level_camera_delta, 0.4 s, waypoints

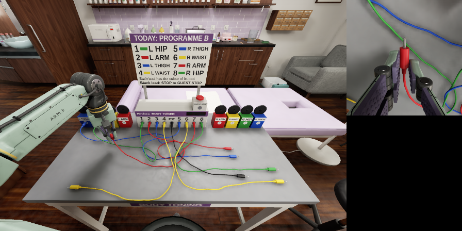R -271 425 383, -1 100 2, 82 0 57, 12. Base. Head 0 39. Camera 511, 0 63 78, 100 0 0

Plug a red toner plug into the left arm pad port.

R501516565500562500488 B500500500
